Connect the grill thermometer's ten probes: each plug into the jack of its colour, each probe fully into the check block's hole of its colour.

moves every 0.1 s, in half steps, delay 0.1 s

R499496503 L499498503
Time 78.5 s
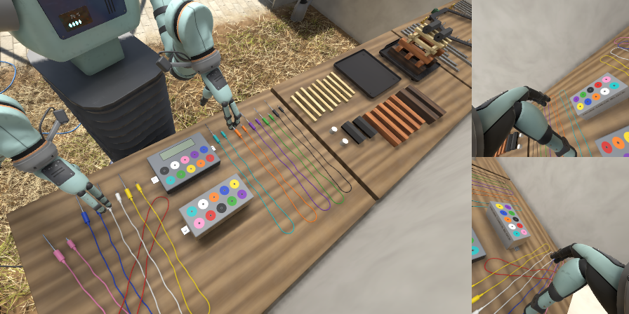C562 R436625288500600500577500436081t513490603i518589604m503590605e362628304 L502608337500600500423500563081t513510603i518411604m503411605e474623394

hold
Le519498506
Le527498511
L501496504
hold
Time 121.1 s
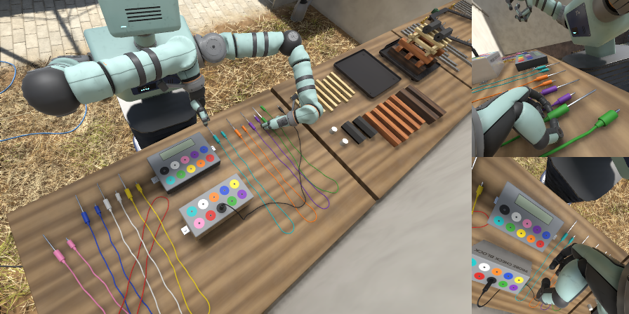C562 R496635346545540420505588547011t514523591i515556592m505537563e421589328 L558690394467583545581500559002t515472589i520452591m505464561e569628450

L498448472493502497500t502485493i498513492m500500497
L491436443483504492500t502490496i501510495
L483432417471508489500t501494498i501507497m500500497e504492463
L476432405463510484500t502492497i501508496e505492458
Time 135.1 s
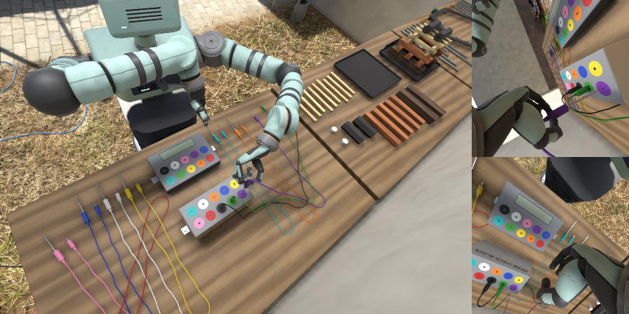C562 R496635346545540420505588547011t514523591i515556592m505537563e421589328 L527639302510551414599498511003t516472590i515451591m505462552e565632408

L495502503
hold
L497498502
hold
hold
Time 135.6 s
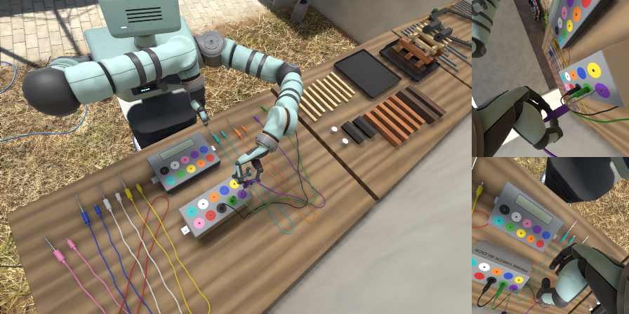C562 R496635346545540420505588547011t514523591i515556592m505537563e421589328 L527640302510551414599498511003t516472590i515451592m505461552e565633408

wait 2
L497498499501500497500
L497500499500500493500
L496502501502500492500
L496502501502500492500
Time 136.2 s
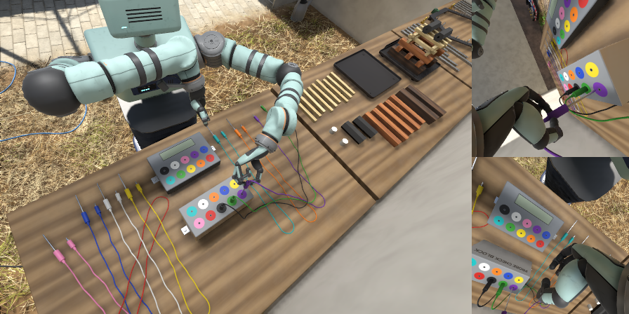C562 R496635346545540420505588547011t514523591i515556592m505537563e421589328 L527641302512551415599495511003t516472590i515451592m505461552e565632408

L497500499
L498500501
L497502502
L497504502
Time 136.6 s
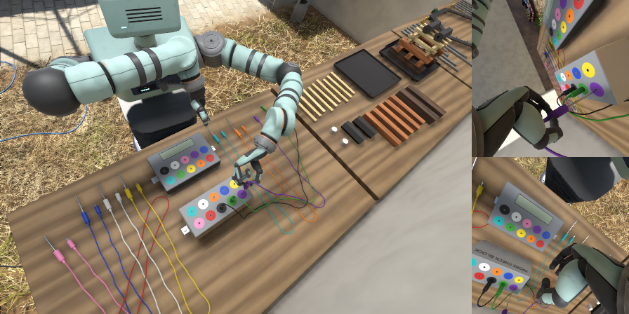C562 R496635346545540420505588547011t514523591i515556592m505537563e421589328 L527642302513551415599492511003t515472590i515451592m505461552e565632408

L497506502
L497506502
hold
L497498499
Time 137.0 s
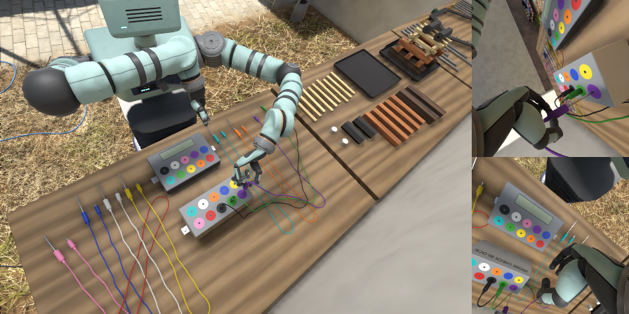C562 R496635346545540420505588547011t514523591i515556592m505537563e421589328 L527644302513551415599492511003t515472590i515451592m505461552e565632408

hold
hold
L497498502t500491496i502510495m500501501
L497506502t500489495i502511494
L498514501
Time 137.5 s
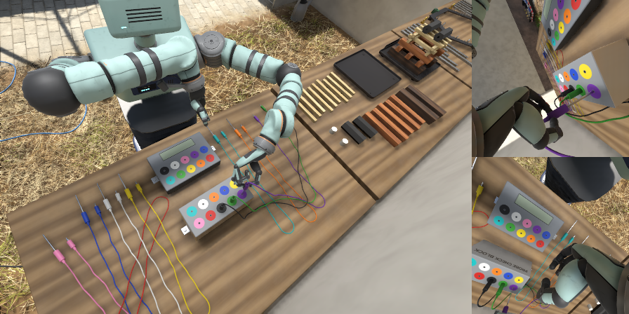C562 R496635346545540420505588547011t514523591i515556592m505537563e421589328 L527644302513551415599492511003t515472590i515451592m505462552e565633408

L497518499t501489494
L497518499
L498514501
L498510501
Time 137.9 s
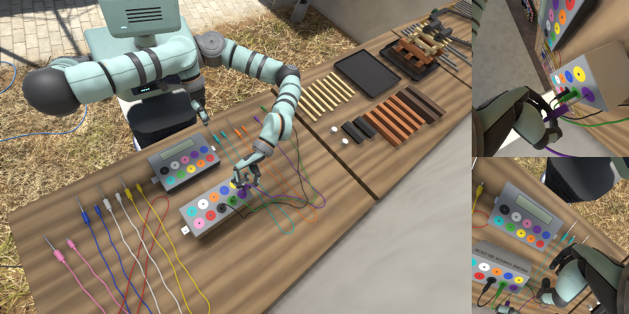C562 R496635346545540420505588547011t514523591i515556592m505537563e421589328 L527648301513551415599492511002t515472590i515451592m505462553e565635408

L496508501
L496510501t502487494i503514492
L497510499t502484492i503516490
L499514498t503482490i504517488
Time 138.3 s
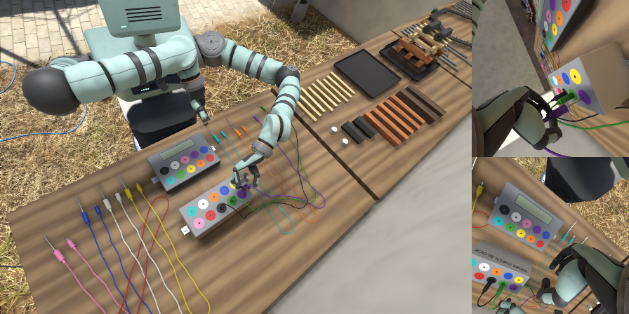C562 R496635347545540420505588547011t514523591i515556592m505537563e421589328 L527650302513550415599492511002t514472589i515451591m505462553e565636408

L498522497t503480488i505519486
L497530499t503478486i504521484
L497538499t504477486i505521484
L498546497
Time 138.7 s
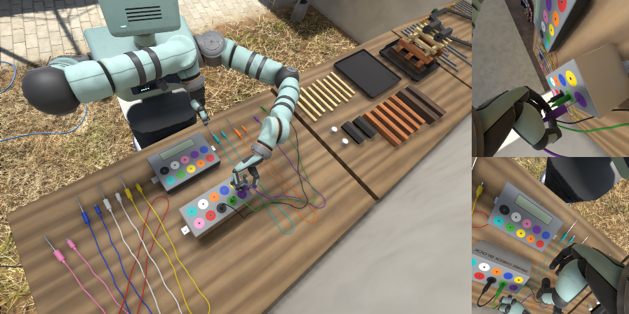C562 R496635347545540420505588547011t514523591i515556592m505537563e421589328 L527652302513550414599492511002t513471589i515452591m505462553e565638409

L498538497
L496526498502500499500
L496522498
L496524498
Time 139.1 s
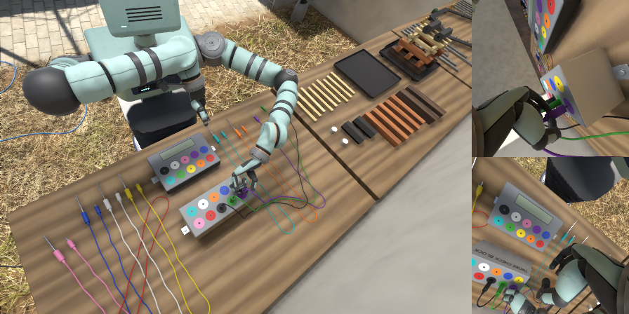C562 R496635347545540420505588547011t514523591i515556592m505537563e421590327 L527659302513551415599493511002t513471589i515452591m505462553e565641409

L496520498
L495514496
hold
L496514498
hold
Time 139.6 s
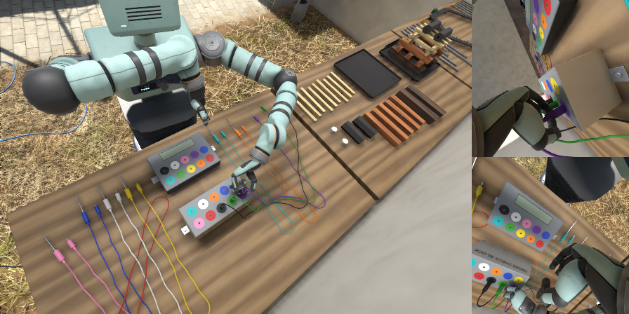C562 R496635347545540420505588547011t514523591i515556592m505537563e421590327 L527660302513550415599493511002t513471589i515452591m505462553e565642409

hold
L495506496t504483491i504517489
R495500496 L495498496500500500500t501494497i501507497
R483510482509508503500 L496498498t500501500i500500501
R466522465519518506500 L496498498500500500500i500499500
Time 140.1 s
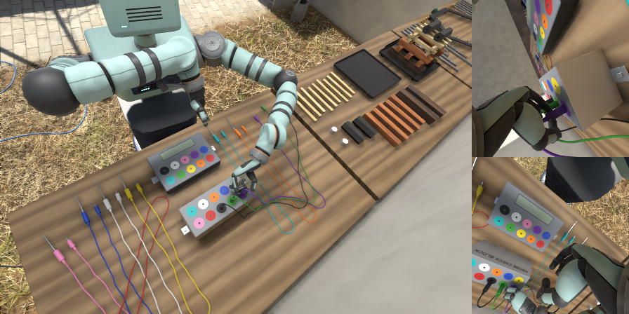C562 R496636346544541420505588548011t514523591i515556592m505537563e421590327 L527660302513551415599493511003t513472589i515452591m505462553e565641409

R450532452531528510500 Lt500501500i500498500
R443538444538536513500 L496498498t500502500i500498499
R445540443542538515500 Lt499504500i499497499
R449538446543540514500 L495494503t499504500
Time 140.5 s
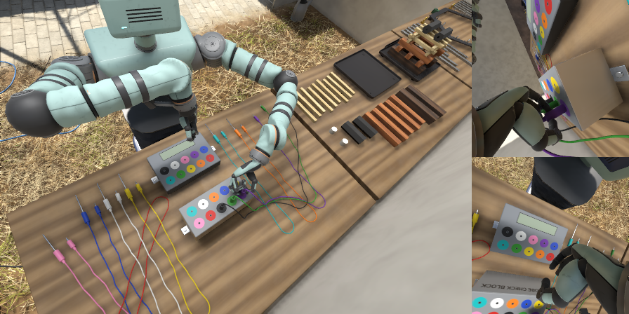C562 R484645335522563426511574566011t514523591i515556592m505537563e412597319 L527660301513551415599493511006t513474589i515449591m505462553e565641409

R452536450543540514500 L492478517i500498500
R452534455543540514500 L483460528501500497500t500500501i499498501m500501503
R454534454542540515500 L451448535505500487500t501499501i500498501m500500505
R454534454542540515500 L417446537511500473500m500500505
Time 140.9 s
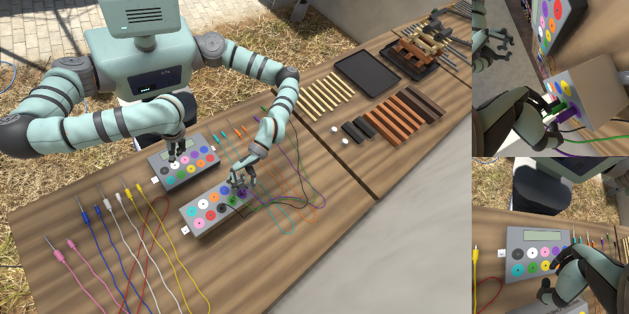C562 R473654324494586449528550582011t514523591i515556592m505537563e402608312 L524655305514551415599491511010t513477589i515446591m505463554e566638411

R453534452543540514500 L395450535515502458500m500500505
R453536452543538514500 L388452530518502449500t501500501i500499500m500500504
R453538452542538515500 L388456528522500444500m500501504
R452538450542540515500 L393462527522500444500
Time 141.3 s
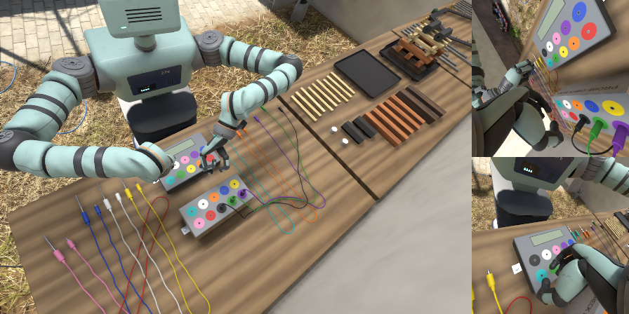C562 R463662315474595485549526583011t514523591i515556592m505537563e394618308 L502644313531553421590458507010t514476590i515445592m505463560e560620402

R449540450543540514500 L392462530521502442500
R446542449542540515500 L389464529521502442500
R444548449541538514500 L388466528520500448500
R441552448538534513500 L391472528517500454500
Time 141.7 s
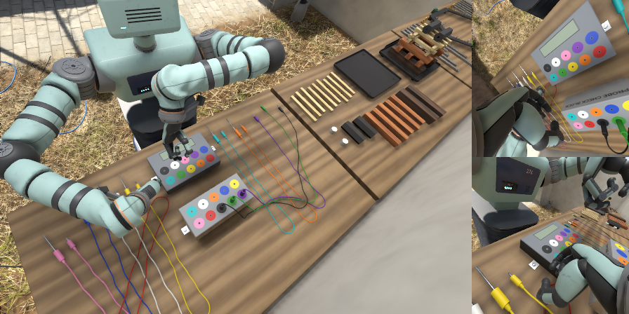C562 R451672304465590527571507570011t514523591i515556592m505537563e387627307 L479637319553546429563422497010t514477591i515444592m505464562e535597385

R450546462526524509500 L412484523513500469500
R465534478513514505500 L442496518507500486500
R486516493 L473500511
R498502501 L496498505500500500500
